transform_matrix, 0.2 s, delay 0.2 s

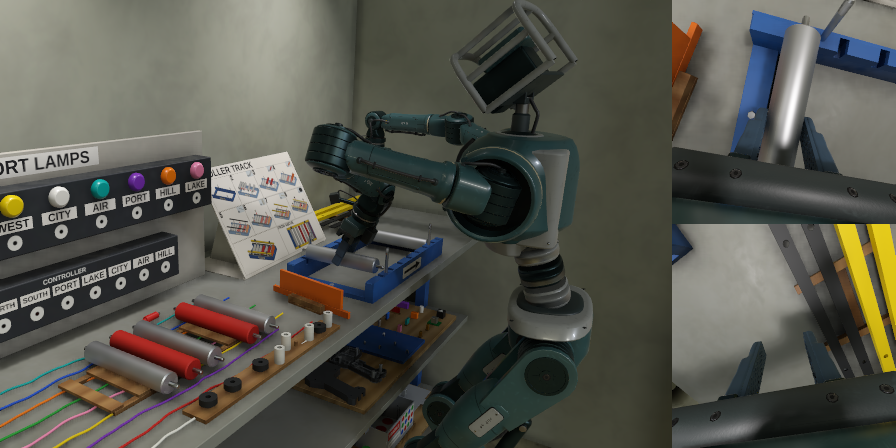R 528 -550 971, 0 0 -100, 90 -43 0, 44. L 413 37 893, 43 -6 -90, -15 -99 0, 37. Base. Camera -70 1342 1365, 35 -90 -27, -93 -37 4
right matrix: 0.430 0.903 -0.004 0.528 0.903 -0.430 -0.001 -0.550 -0.002 -0.003 -1.000 0.971; gripper: 0.044
left matrix: 0.891 -0.150 0.429 0.413 -0.136 -0.989 -0.065 0.037 0.434 -0.001 -0.901 0.893; gripper: 0.037
base: 0.000 0.000 0.000

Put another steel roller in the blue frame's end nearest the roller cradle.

right matrix: 0.430 0.903 -0.003 0.528 0.903 -0.430 -0.001 -0.550 -0.002 -0.003 -1.000 0.971
left matrix: 0.890 -0.150 0.430 0.413 -0.136 -0.989 -0.065 0.037 0.435 -0.001 -0.901 0.886; gripper: 0.024
